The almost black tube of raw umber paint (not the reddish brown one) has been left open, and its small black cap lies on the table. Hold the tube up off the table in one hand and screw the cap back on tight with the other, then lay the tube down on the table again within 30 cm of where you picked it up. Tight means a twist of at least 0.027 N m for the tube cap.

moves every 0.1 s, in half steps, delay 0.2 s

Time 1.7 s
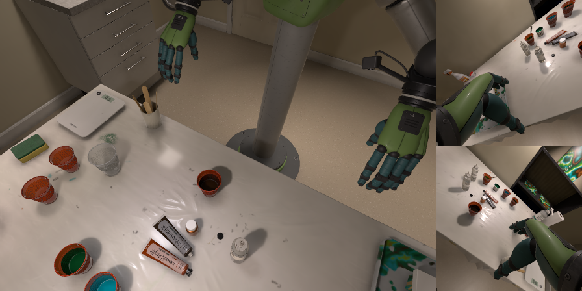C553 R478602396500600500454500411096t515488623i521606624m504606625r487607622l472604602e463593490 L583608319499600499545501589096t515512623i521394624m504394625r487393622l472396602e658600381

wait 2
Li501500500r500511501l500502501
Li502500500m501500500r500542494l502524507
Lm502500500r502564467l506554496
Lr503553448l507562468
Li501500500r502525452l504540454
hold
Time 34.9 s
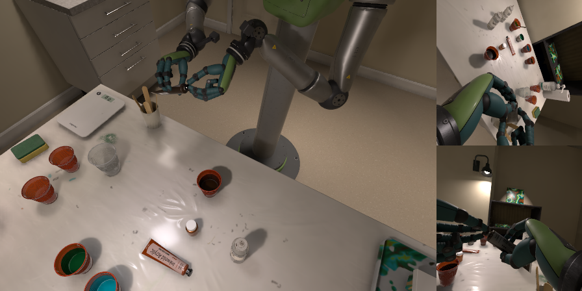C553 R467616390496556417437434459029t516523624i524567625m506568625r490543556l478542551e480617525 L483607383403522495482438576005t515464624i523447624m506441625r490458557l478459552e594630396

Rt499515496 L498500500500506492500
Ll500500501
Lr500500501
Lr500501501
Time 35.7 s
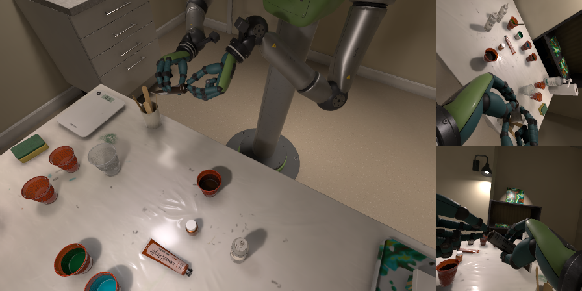C553 R467616390496556417437434459029t516524624i524568625m506568625r490543556l478542551e480617525 L483607382403525501486444581004t515464624i523447624m506442625r490459559l478459554e596629393

L500506494448536530500e594476456
L500506494444538532500e584476466
L500506494442540532500e566490494
L498506492444538530500e542506524
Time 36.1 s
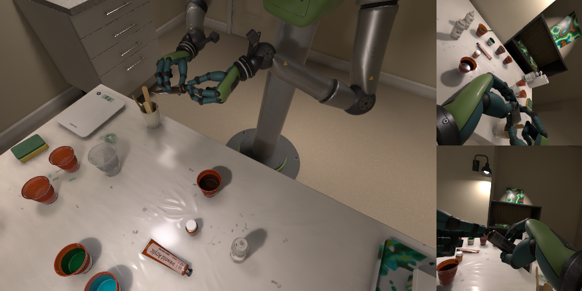C553 R467616390496556417437434459029t516524624i524568625m506568625r490543556l478542551e480617525 L483607382402510516513473595004t516464624i523448625m506443624r490459560l478459554e610626387

L498504492444538532500
L496504494444538532500
Rt498514497i499492498 L496506492444538530500
L496506492444538530500
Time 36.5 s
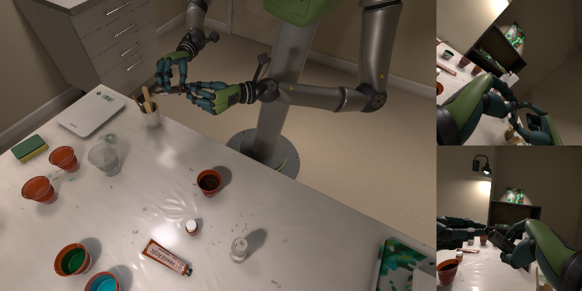C553 R467616390496556417437434459029t516524624i524568625m506568625r490543556l478542551e480617525 L483608381411500546544526586004t516464624i523448624m506443624r490459560l478459554e619628393

L494502492444538530500
L492498492444536530500t498494498i500502499m500503499
L492496492446536530500
L492496494452532528500
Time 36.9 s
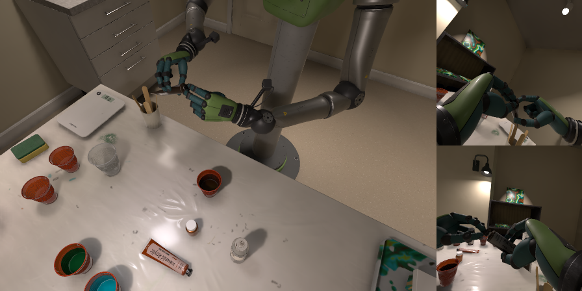C553 R467616390496556417437434459029t514524624i523568625m506568625r490543556l478542551e480617525 L483608380425504566553563557004t516464624i523448624m506443624r490459560l478459554e609631398

L494496494462526522500
L496496496478516512500
L498498498492506504500
hold
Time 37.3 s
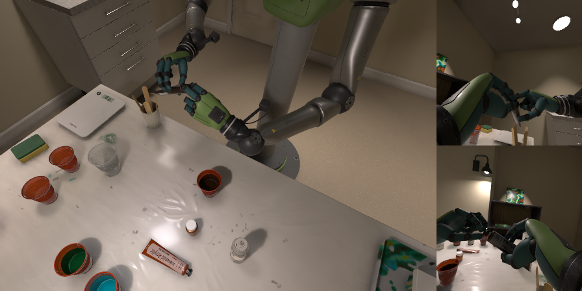C553 R467616390496556417437434459029t514524624i523568625m506568625r490543556l478542551e480617525 L482608380438515577547585521002t515464624i523449624m506443625r490459560l478459554e595626388

L498500500
Lt499496499m500502499
Lt500499500m500501500
Lt500501500i500499500m500499500
Lt500501500i500498500m500498500
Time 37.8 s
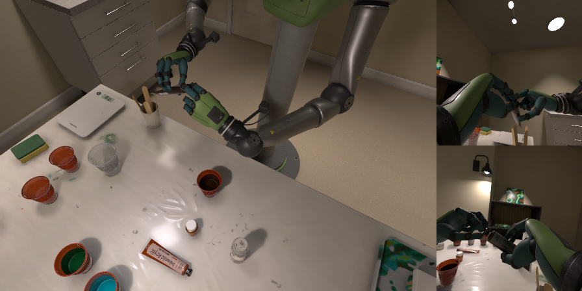C553 R467616390496556417437434459029t514524624i523568625m506568625r490543556l478542551e480617525 L482608380439515578547586519002t515463624i523450624m506443625r490459560l478459554e593625387

Lt500502500i500497501m500498500
Lt500502500i500496501m500497500
Lt500506500i501491501m500494500r500500501l500500501
Lt500510500i501484500m500490500r500500502l500500502
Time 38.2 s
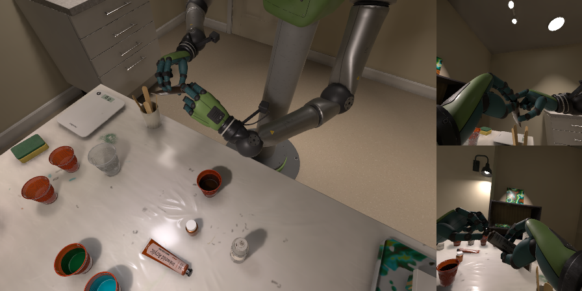C553 R467616390496556417437434459029t514524624i523567625m506568625r490543556l478542551e480617525 L482608380439515578547586520006t516466624i523448624m506441625r490459560l478459554e593625387

Lt500508500i501480500
Li500488501r500500502
Rt502515497i499494499 Li500496501r500500502l500500502
hold
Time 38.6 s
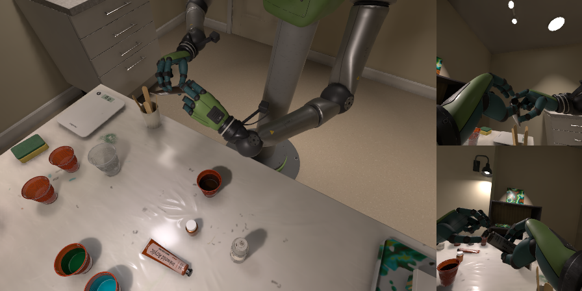C553 R467616390496556417437434458029t513523624i523567625m506568625r490543556l478542551e480617525 L482608380439515578547586520028t515475624i524431624m506431625r490459561l478459556e593625387

Li500502500r500500502
Lr500500502l500500501e508494488
Lr500501503l501502502e516486472
Le518480464
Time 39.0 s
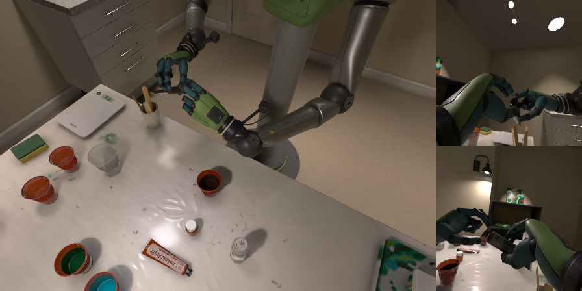C553 R467616390496556417437434458029t514523624i523567625m506568625r490543556l478542551e480617525 L482608380439515578547586520030t515476624i524430625m506431625r490459563l478459557e593625387

Ll501501501e518480464
L500498502498490494500l500500501
L502496506496480486500
L504496510494472478500
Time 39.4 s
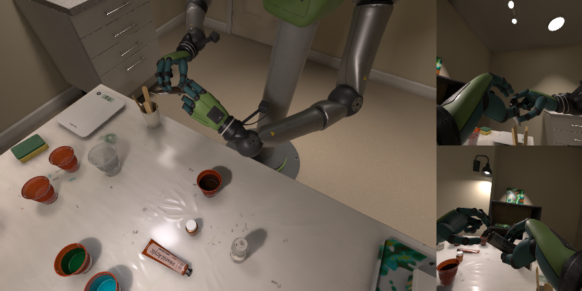C553 R467616390496556417437434458029t514523624i523567625m506568625r490543556l478542551e480617525 L482608380439515578547586520030t515476624i524430625m506431625r490460566l479461559e597621380

L502494508494466472500
L500492510494462468500
L498492512492462464500
Rt503515497 L496492510494466468500
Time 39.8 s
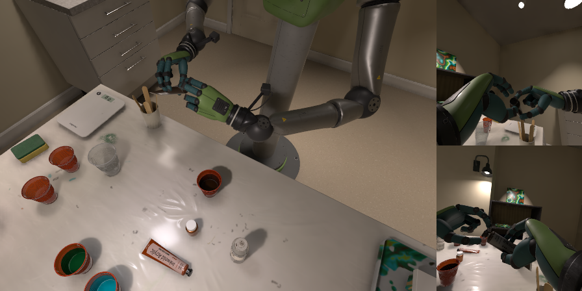C553 R467616390496556417437434458029t514523624i523567625m506568625r490543556l478542551e480617525 L482608381429529564556579526030t515476624i524430625m506431625r490460566l478461560e609620377

L496494506496472476500
L500498500496484484500
L502502494498494492500
hold
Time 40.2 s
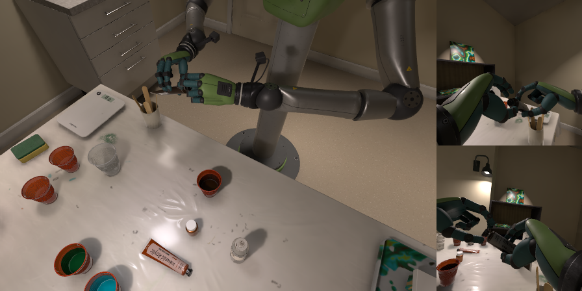C553 R467616390496556417437434458029t515523624i523567625m506568625r490543556l478542551e480617525 L481607383424548544564566538030t515476624i524430625m506431625r490460566l478461560e617601359

hold
hold
hold
L502502500
L504502500500500502500t500498500i500502500m500502500
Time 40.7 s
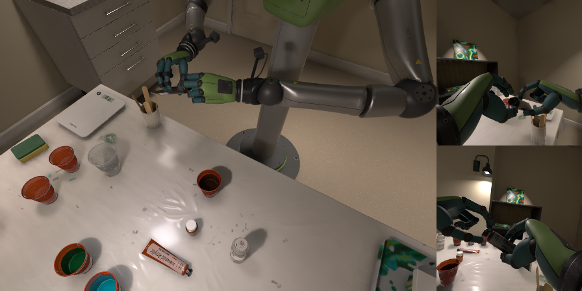C553 R467616390496556417437434458029t515523624i523567625m506568625r490543556l478542551e480617525 L481607382425551541565564540030t515476624i524430625m506431625r490460566l478461560e616596355

Lt500495500i500504500m500504500
hold
Lt500496500i500504500m500504500
Lt499496500i500504500m500504500
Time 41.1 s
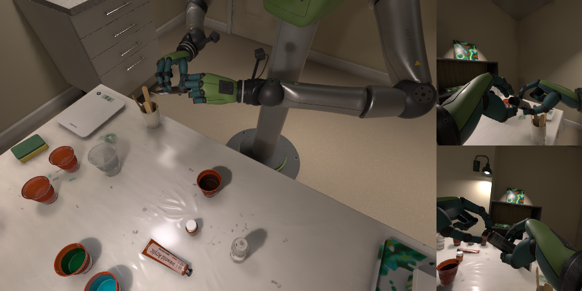C553 R467616390496556417437434458029t515523624i523567625m506568625r490543556l478542551e480617525 L482608382424550541565565540025t516473624i524433625m506433625r490460566l478461560e617597356

Li500504500m500504500
Lt500496500i500504500m500504500
Rt500515496m500494498 Lt500496500i500504500m500504500
Lt500496500i500504500m500504500
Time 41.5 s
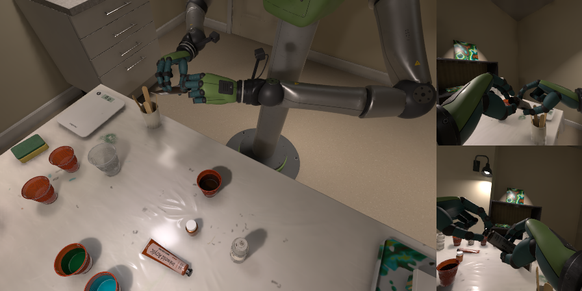C553 R467616390496556417437434458029t515523625i523567626m506568625r490543556l478542551e480617525 L482608382424550541565565540015t515468624i524438625m506438625r490460566l478461560e617597356

Lt500501500i500504500m500499500
Lt500497499i500501500m500501500
Lt501492498i499501499m500502499r500500498l501500499
Lt501487496i499502498m500505498r500500497l501500497
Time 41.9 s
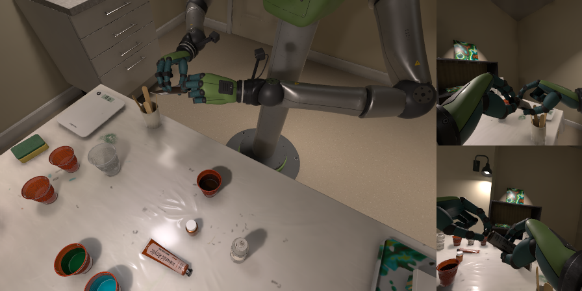C553 R467616390496556417437434458029t515524624i523567626m506568625r490543556l478542551e480617525 L482608382424550541565565540013t515469625i524441626m506439625r490460566l478461560e617597356

Lt501490498i499503499m500503499
L500500500498502502500m500504499r500500497l501500497
L498498502482514512500i499504499r500500497l501500497
L496498504460528522500m500505498e492584566
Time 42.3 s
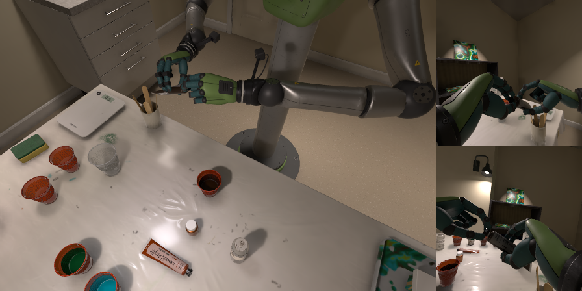C553 R467616390496556417437434459029t515524624i523568626m506568625r490543556l478542551e480617525 L482608382424550541565565539011t515466624i524440625m506440625r490460564l479461557e617597356

L500504502444536528500t500491497i499505499r500500497l500500498e474588576
L500502500432544536500t500489496r500500497l500500498e454566560
Re494496498 L500502500424550542500t500488496i500505498m499505498l500500498
L500500502420554544500r499499498l500499498
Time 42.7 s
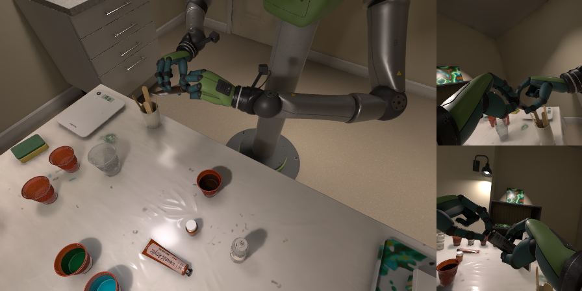C553 R467616390496556417437434459029t515524624i523568626m506568625r490543556l478542551e480617525 L482608382425551541557582501011t515466625i523440625m507441625r491460560l479461554e615611368

L500500502422554544500r499499498
L498498502420556544500l500499499
L498498502418556544500
L500498500418556542500r500499499l500499499
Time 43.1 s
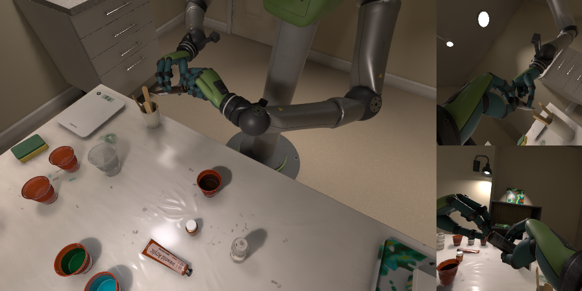C553 R467616390496556417437434459029t514524624i523568626m506568625r490543556l478542551e479617525 L482608382424550541509571431010t515466624i524441625m506441625r490460557l479460552e597612368

L500500500418556542500
L500500502418554542500
L500500500420554542500r500498499
Rt503514497m500493498 L500500500420554542500
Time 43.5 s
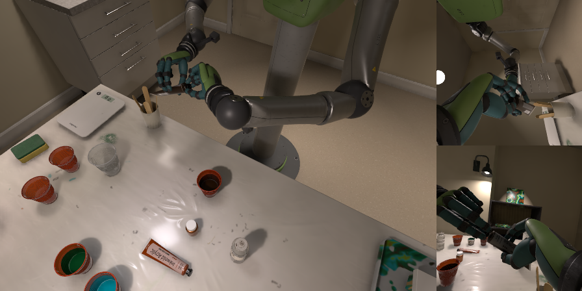C553 R467616390496556417437434458029t514524624i523567625m506568625r490543556l478542551e479617525 L482608382424550541464521409010t515466624i524441625m506440625r490459557l478459551e587604363

L500500500418554542500
L500500500418554542500
L500500498420554542500e498474484
L500500500422552542500
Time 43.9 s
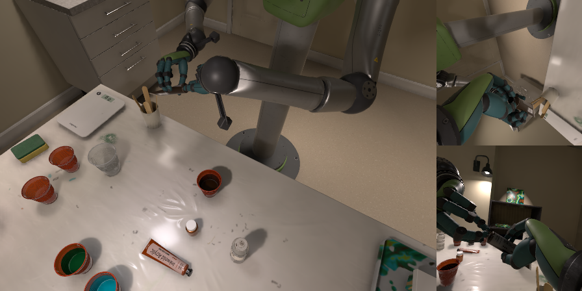C553 R467616390496556417438434458029t514523624i523567625m506568625r490543556l478542551e479617525 L482608382424550541436454438010t515466624i524441625m506440625r490457556l478459551e581594357

L500500500432544536500
L500500500450534526500t500491497i499504499
L500500500474518514500t500496499i499502500m500502499
L500500500492506504500t500501500i500499500m500499500
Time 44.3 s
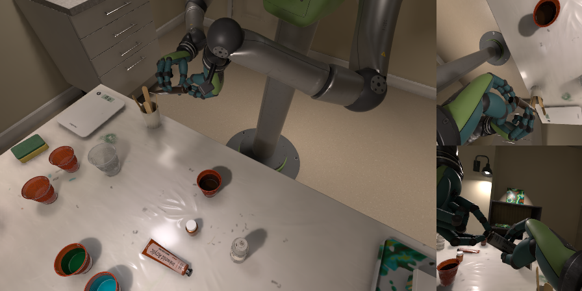C553 R467616390496556417438434458029t514523624i523567625m506568625r490543556l478542551e479617525 L482608382424550542444417497010t515466624i524441625m506440625r490457556l478459551e583589354

Rt504515497 Lt500501500
Lt500501500i500498500m500498500
Lt500502500i500497500m500497500
Lt500504500i500495500m500495500
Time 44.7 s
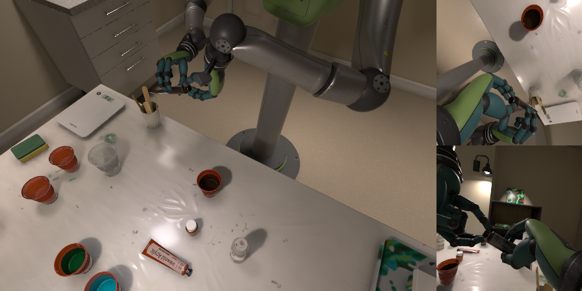C553 R467616390496556417438434458029t514523624i523567625m506568625r490543556l478542551e479617525 L482608382424550542447415507013t515468625i524440625m506439625r490457556l478459551e584588353

Lt500507500i500494500m500493500r500503503l501502503
Lt500507499r500502506l500502505
Lt500504500i500497500r500501505l500501504
Lt500501500r500500503l500500502
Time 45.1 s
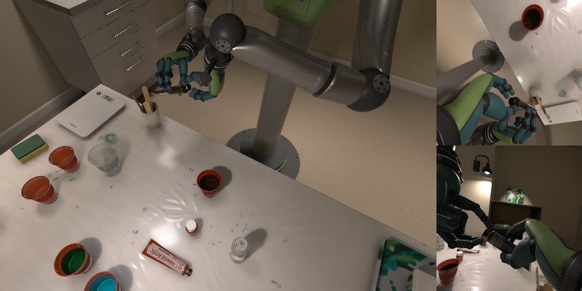C553 R467616390496556417438434458029t516523624i523567626m506568625r490543556l478542551e479617525 L482608382424550542447415506024t515473625i524434625m506433625r490459557l479460552e584588353

L500500502516488492500r500500502l500500502
L500500502536474480500t500499500m501500500r500500502
Rt500515497i500493498 L500500500558462468500r500500502
L502500500574452460500r500500502l501500502
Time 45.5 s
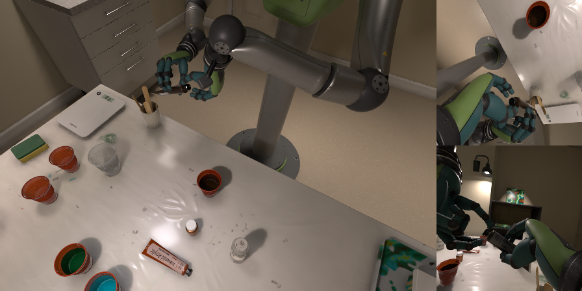C553 R467616390496556417437434458029t516523624i523567626m506568625r490543556l478542551e479617525 L482608382424550541441420490029t515475624i524432625m506431625r490459562l478461557e582589354

L502500500584444456500r500500502
L500498500584444454500r500500502
L498500500586444454500l500500501
L498500502586442454500
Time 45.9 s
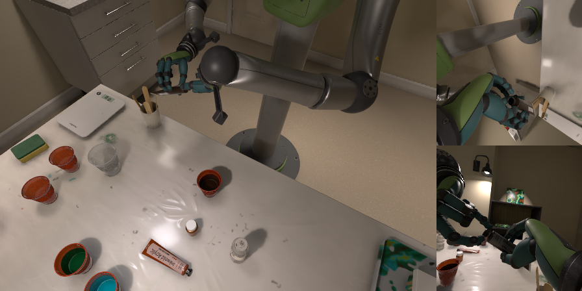C553 R467616390496556417437434458029t515523625i524567625m506568625r490543556l478542551e479617525 L482608382424551541438466429028t515475624i524432625m507431625r490459565l479461559e581594358

L500500500586442454500
L500500498586442454500e546560534
L500500498586442456500
L500500500586442456500
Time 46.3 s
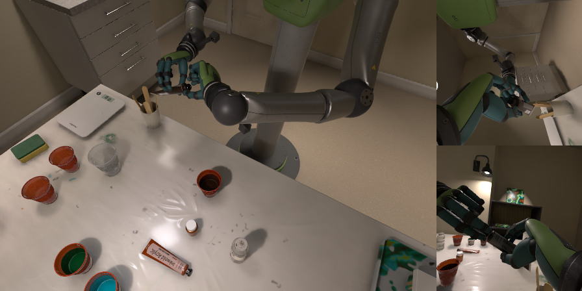C553 R467616390496556417437434458029t515523625i524567625m506568625r490543556l478542551e479617525 L482608383425551542470530409028t515475624i524432625m507431625r490459565l479461559e585602362

L500500500586440454500
L500500500586440454500
L500500500584442454500
L500500500584442456500
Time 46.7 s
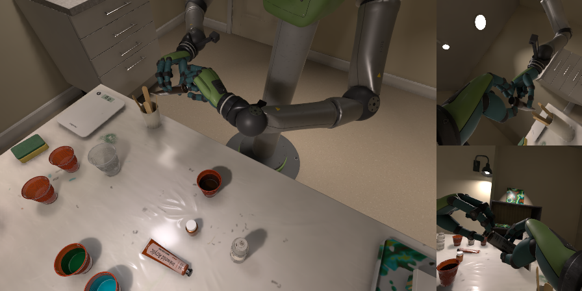C553 R467616390496556417437434458029t515523625i524567625m506568625r490543556l478542551e479617525 L481608382425551542526581448028t515475624i524432625m507431625r490459565l479461559e599613369

L502500500572448462500
L502500502556460470500
L500496502548466476500
L500496502548466476500e500394418
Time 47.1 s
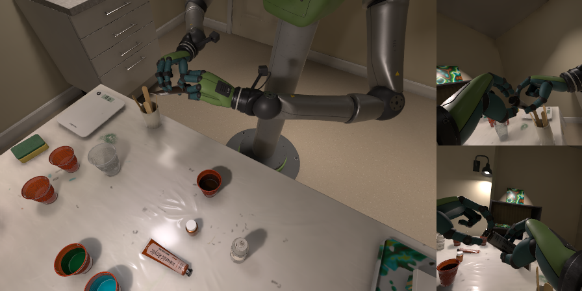C553 R467616390496556417438434458029t515523625i524567625m506568625r490543556l478542551e479617525 L481608382425551542562576520028t515475624i524432625m507431625r490459565l479461559e616608365

L502500498552464472500e484396428
L502504494558460466500e474416448
L502504496566456462500e468442466
L502504498576450456500e458458478
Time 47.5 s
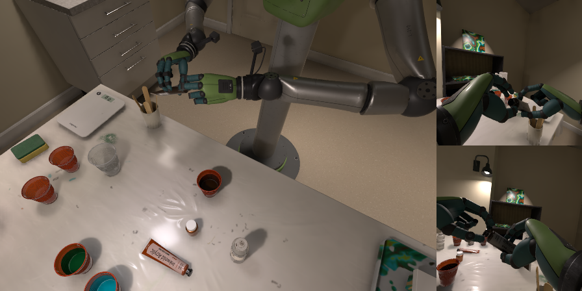C553 R467616390496556417437434458029t515523625i524567625m506568625r490543556l478542551e479617525 L481607382424549542564550558028t515475624i524432625m507431625r490459565l479461559e615592353

Rt502515497 L502504502576450456500e452472486
L500504504562458462500e454482492
L500500502542472474500e466490496
L500498502520488488500e484496498
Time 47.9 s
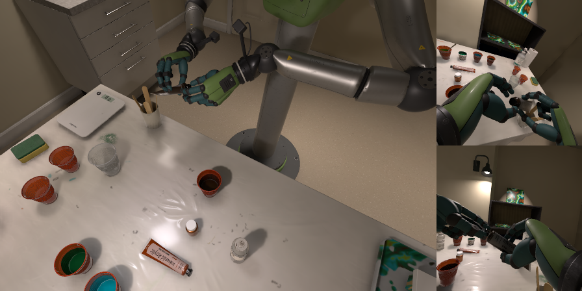C553 R467616390496556417437434458029t515523625i524567625m506568625r490543556l478542551e479617525 L482608382424550542543491590028t515475624i524432625m507431625r490459565l479461559e607582348

Le494498500
hold
hold
hold
L498498502498496500500
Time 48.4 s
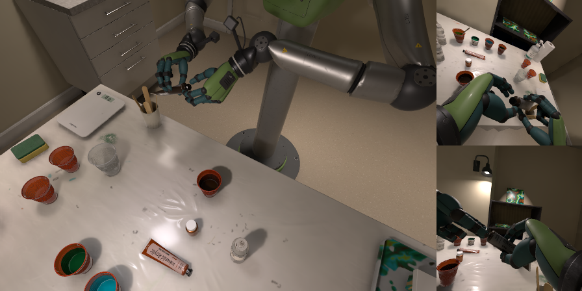C553 R467616390496556417437434458029t515523625i524567625m506568625r490543556l478542551e479617525 L482608382425550542534475591028t515475624i524432625m507431625r490459565l479461559e603581347

L500496502496494500500t500497500i500502500m500503500
L500498502t500495500i500504500m500505500
Lt500495500m500505500
L500500500t500495500i500504500m500505500
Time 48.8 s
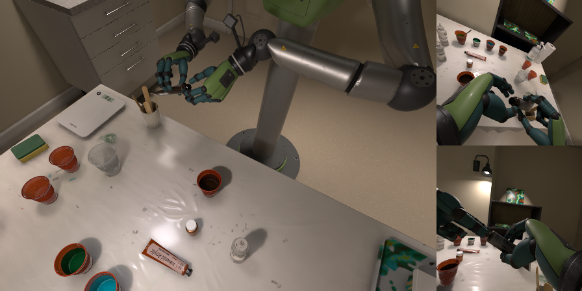C553 R467616390496556417437434458029t515523625i524567625m506568625r490543556l478542551e479617525 L482608382423551539531477592024t515473624i524434625m507434625r490459565l479461559e602582347

Lt500496500i500504500m500505500
Lt500496500i500504500m500505500
L500500500t500496500i500504500m500505500
Lt500501500i500504501m500501500
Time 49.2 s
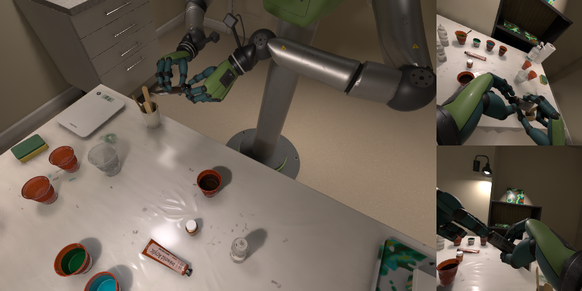C553 R467616390496556417437434458029t515523625i524567625m506568625r490543556l478542551e479617525 L482608382423551539531477592015t515469624i524438625m507439626r490459565l479461559e602582347

Li500504500
Lt500495499i499501500m499503499
Lt501489497i499501498m499505498r500500499l500500499
Lt501487497m499505498r500500497l501500497
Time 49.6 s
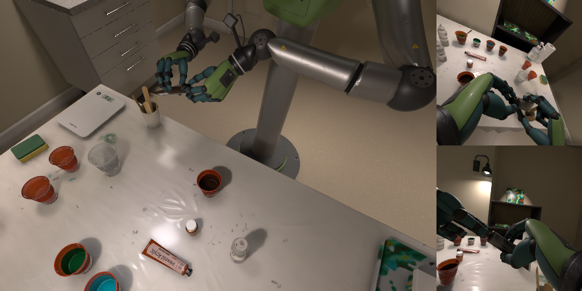C553 R467616390496556417437434458029t515523625i524567625m506568625r490543556l478542551e479617525 L482608382423551539531477592014t515470625i524442626m507440626r490459565l479461559e602582347

L500500500496502502500t500490497i499503498m500505498
L500500500480512510500i499504499r500500497
L500500500462526520500t500492498r500500497l500500498
L498500500442538530500i499505499m500506498l500500498e538506502
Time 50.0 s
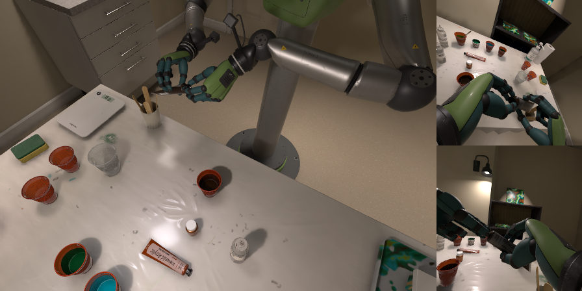C553 R467616390496556417437434458029t516523625i524567625m506568625r490543556l478542551e479617525 L481608382423551539536484592011t515466624i524440625m506441626r490459562l479461556e603582348

L498498500430546536500t500490497r500500497l500499498
L498498500428548536500t500488497r500500497l501499498
L500500502430548536500m500506497l500499498
L502500502440540530500i499505498r499499498l500499498
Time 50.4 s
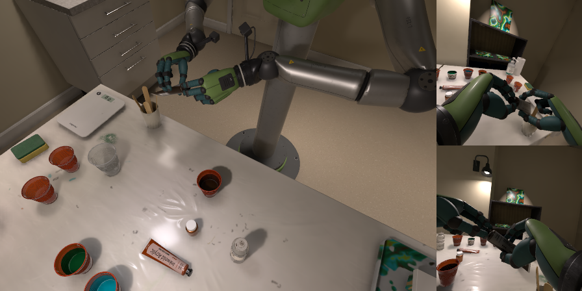C553 R467616390496556417437434459029t516523625i524567625m506568625r490543556l478542551e479617525 L481607382423551539558530576011t515467624i523441625m506442626r490459560l479460554e609584348

L502500502454530524500r499499498
L498498502462526520500l500499498
L498500502464524518500
L500502500460528520500r500499499e492616598
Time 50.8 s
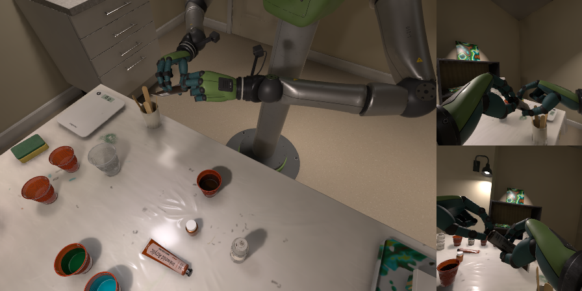C553 R467616390496556417437434458029t516524625i524567625m506568625r490543556l478542551e479617525 L481607383423551539564568537010t515466625i523441625m507442625r490459557l479459552e616593354

L502502498450534526500e470604598
L502500498440540532500e452562564
L500498500432546536500
L500496502426550538500
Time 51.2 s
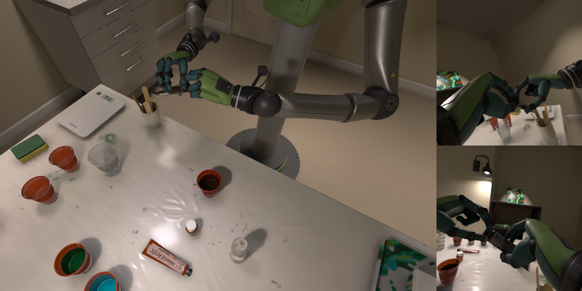C553 R467616390496556417438434458029t516523625i524567625m506568625r490543556l478542551e479617525 L481608383424552539555584496009t515466625i523441625m507442625r490458556l478458551e614615372

L500496502424552538500
L502498500422554538500
L502500500420554538500
L502500500422554538500
